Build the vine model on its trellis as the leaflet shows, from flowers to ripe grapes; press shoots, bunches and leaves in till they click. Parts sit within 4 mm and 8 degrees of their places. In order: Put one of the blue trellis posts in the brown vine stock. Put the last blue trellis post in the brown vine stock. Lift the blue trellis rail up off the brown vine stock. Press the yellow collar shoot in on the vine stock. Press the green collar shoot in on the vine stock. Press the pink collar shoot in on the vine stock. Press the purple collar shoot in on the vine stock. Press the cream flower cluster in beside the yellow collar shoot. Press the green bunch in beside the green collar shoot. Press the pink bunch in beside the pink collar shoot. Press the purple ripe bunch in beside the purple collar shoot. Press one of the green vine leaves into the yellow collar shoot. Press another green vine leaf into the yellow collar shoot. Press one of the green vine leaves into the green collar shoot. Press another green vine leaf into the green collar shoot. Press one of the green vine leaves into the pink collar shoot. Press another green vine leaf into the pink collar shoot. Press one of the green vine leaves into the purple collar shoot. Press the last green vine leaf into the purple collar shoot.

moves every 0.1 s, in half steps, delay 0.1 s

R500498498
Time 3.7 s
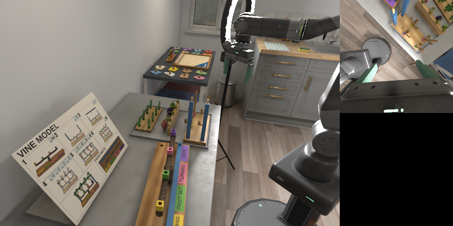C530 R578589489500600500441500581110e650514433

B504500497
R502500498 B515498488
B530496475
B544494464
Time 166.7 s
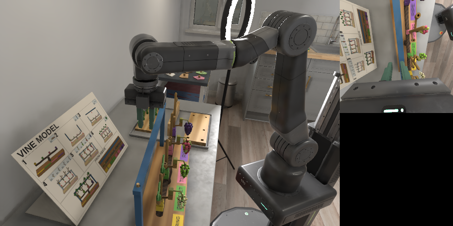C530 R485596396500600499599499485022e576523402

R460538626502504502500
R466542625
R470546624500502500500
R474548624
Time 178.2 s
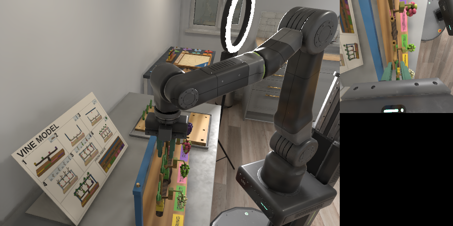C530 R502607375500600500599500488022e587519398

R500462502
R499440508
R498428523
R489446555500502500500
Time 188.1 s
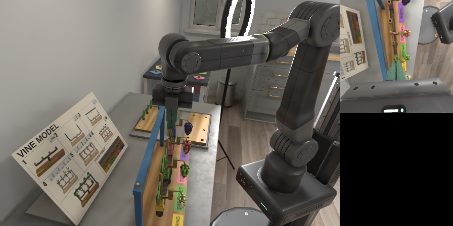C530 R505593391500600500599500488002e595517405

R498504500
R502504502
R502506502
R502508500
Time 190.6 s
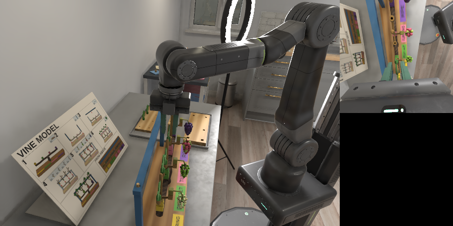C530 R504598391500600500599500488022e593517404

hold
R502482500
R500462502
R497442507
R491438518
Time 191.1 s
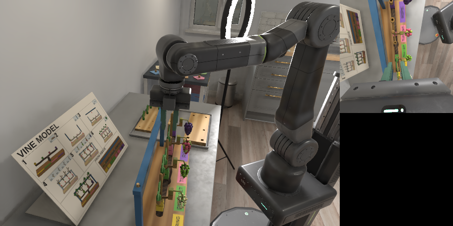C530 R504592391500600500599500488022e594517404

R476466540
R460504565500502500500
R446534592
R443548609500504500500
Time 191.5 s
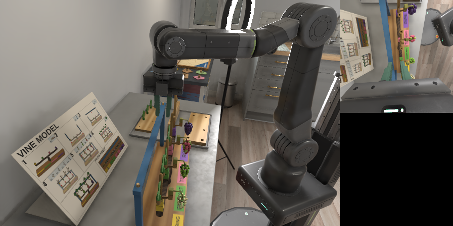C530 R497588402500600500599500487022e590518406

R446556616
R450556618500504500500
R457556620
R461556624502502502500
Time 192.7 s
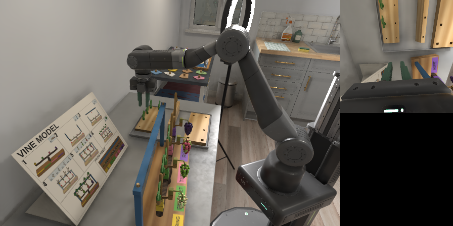C530 R475624481500600499598500481022e554538434

R486556626502504502500
R489556619
R491558595
R494558564500502500500
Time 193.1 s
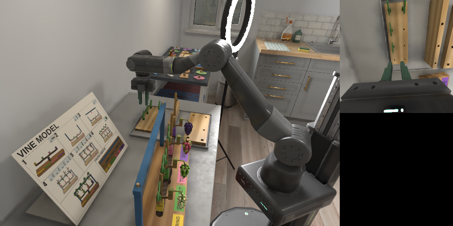C530 R472638509500600499598500479022e543556453

R497548531
R500532510
R502514500
hold
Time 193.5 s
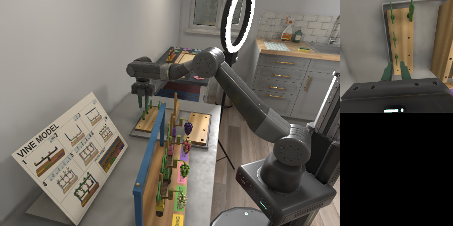C530 R471646513500600499598500478022e540562456

R502498500
hold
R502500498
R502508498
R502518498
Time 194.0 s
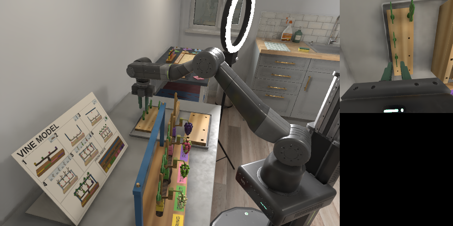C530 R471647513500600499598500478022e540562456

R502534498
R502542498
R502536498
R502520500
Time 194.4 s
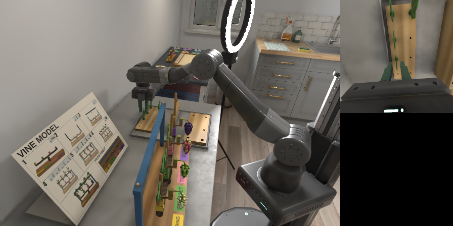C530 R471654513500600499598500478022e538565457

R502506500
hold
hold
R504498497502500500478
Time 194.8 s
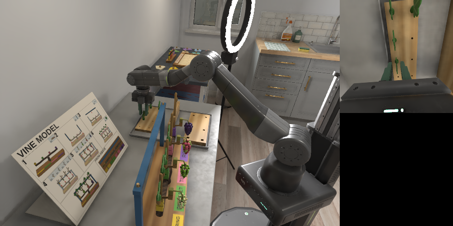C530 R471656513500600499598500478022e538565457

hold
hold
hold
R502498500
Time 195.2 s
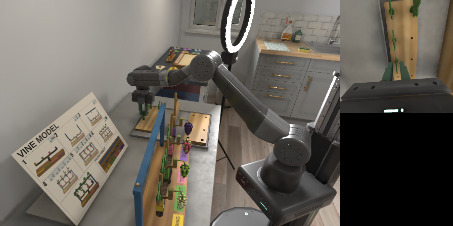C530 R471656513500600500598500478002e538565457

hold
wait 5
R504496497
hold
hold
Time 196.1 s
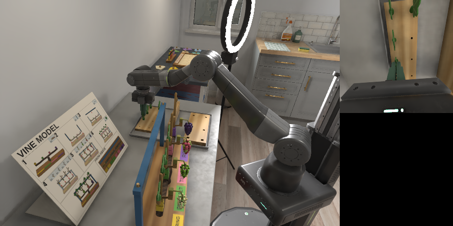C530 R471656513500600500598500478002e538565457

R502498500
R502496500
R502486500
R502470498
R505444495
R508420487
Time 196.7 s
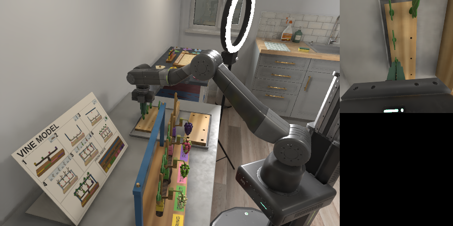C530 R471652513500600500598500478002e540562456

R517400465
R527390439
R534388424500498500500
R535392417
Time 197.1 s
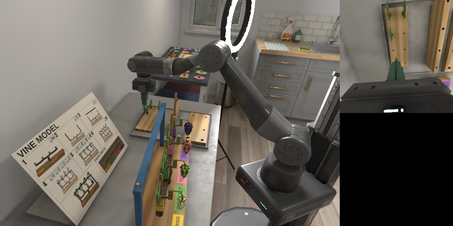C530 R474634506500600501598500478002e546552450

R535396417498498500500
R537396415498496498500
R537394415
R537396413
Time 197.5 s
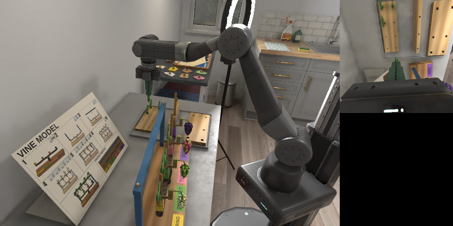C530 R481612488500600500598500480002e558536438

R540404408500498500500
R543412402500496500500
R545424391
R548440385498498500500
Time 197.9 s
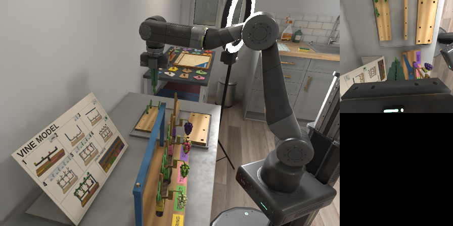C530 R490589466500600501598500482002e576523424

R551460378498496500500
R552476374
R552496372500496498500
R552512372
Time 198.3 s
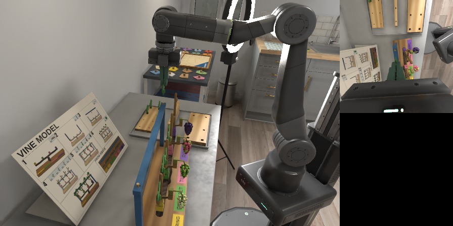C530 R501582440499600500599501484002e592517414

R552526374498496500500
R551532378498496500500
R541536392
R524540411498498500500
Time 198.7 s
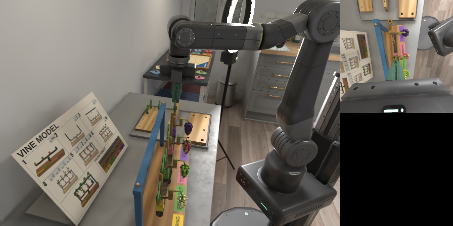C530 R511587414500600501599500487002e604515410

R495546444
R471550472
R466542491
R476528500
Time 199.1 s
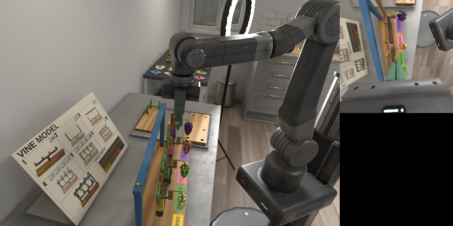C530 R510596404500600500599500488002e600515408

hold
hold
R502500500
hold
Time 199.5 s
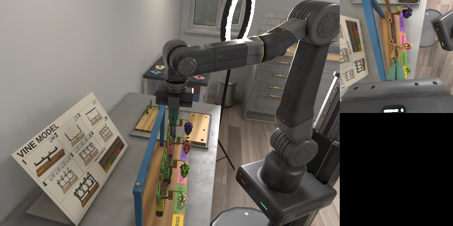C530 R507599404500600500599500488002e597516408

hold
hold
R500498500
hold
hold
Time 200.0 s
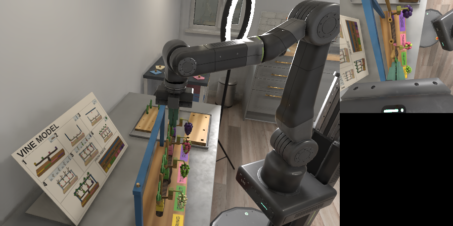C530 R507600404500600500599500488002e596516408

hold
R496502503
R491506506
R492506503
R498502500
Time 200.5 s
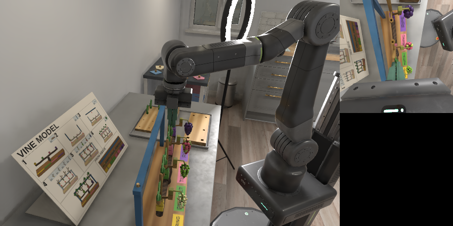C530 R506600405500600500599500488002e595516408

R502502500
R502504500
R502508500
R502508500
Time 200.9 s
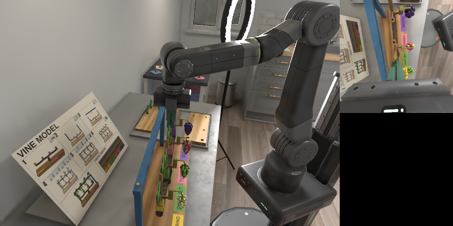C530 R505602405499600500599500488002e594517407

hold
hold
hold
R502508500
R502516500
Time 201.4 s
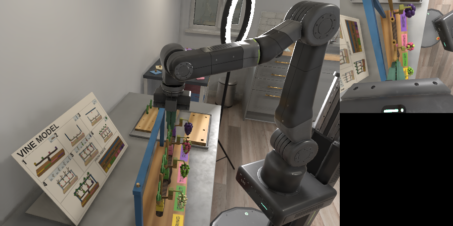C530 R505602405500600500599500488002e594517407

hold
R502506500
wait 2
R500502500
R500498500
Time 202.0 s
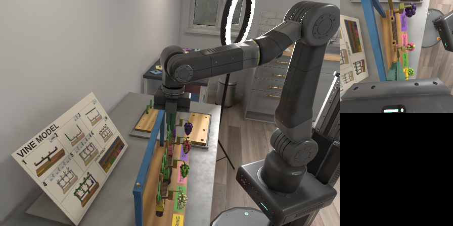C530 R505604405499600500599501488002e594517407

hold
hold
R502500500
R502504500500500500520
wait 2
